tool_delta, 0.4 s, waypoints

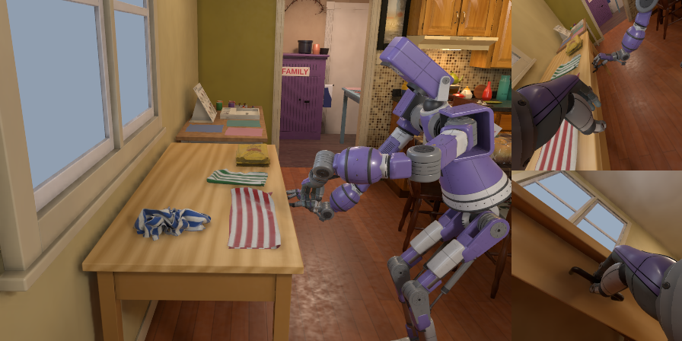R 145 741 1861, -96 28 -2, -28 -96 0, 0, tips 15 38 125, 21 53 126, 4 53 126, -12 53 122. L 218 567 1388, -1 100 4, 20 5 -98, 30, tips 15 -24 124, 21 -70 125, 4 -69 125, -13 -70 121. Base. Camera 1450, 1 30 95, 100 -2 0

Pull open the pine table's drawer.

R500500500501500500499t505534481i498479489m501491494r501493497 L500500500500500500499t500499500i500501500m500501500r500500500 B500500500
